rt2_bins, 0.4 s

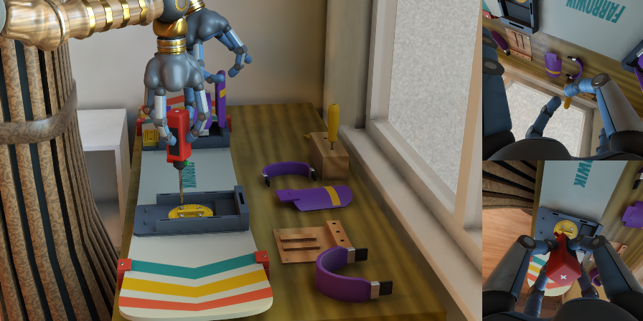R 231 -168 239, 2 -1 -100, 87 -50 2, 35, tips 0 -25 178, 27 0 178, 0 29 178, -27 1 178. L 361 79 288, 41 -23 -88, -77 43 -47, 15, tips 0 17 163, 145 0 158, 0 -17 163, -146 0 158. Base. Camera 233 -1559 743, 9 92 -38, 99 -10 -1

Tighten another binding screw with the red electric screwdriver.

0 128 128 127 128 130 128 229 128 128 128 128 128 128 128 128 128 128 128 128 128 128 128 128 128 128 235 128 128 128 128 128 128 128 128 128 128 128 128 128 128 128
